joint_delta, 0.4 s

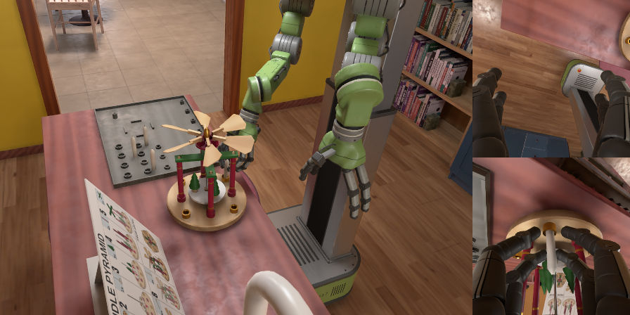R joints -47 -24 44 75 12 -78 -49, 416 108 75, 44 25 -86, -49 87 0, 26, tips 19 -21 146, 18 21 147, -18 12 148, -18 -12 148. L joints 50 -25 96 45 67 -156 123, 334 498 279, 0 1 -100, 27 -96 -1, 126, tips 18 74 147, 18 -74 147, -18 -74 147, -18 74 147. Torso joints 834. Base. Camera 810 1034 879, -32 -72 -61, -93 38 4

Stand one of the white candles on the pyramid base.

R503502498497501502499499t500500500i500500500m500489496r500510497 L500501500499500500500500 B500500500
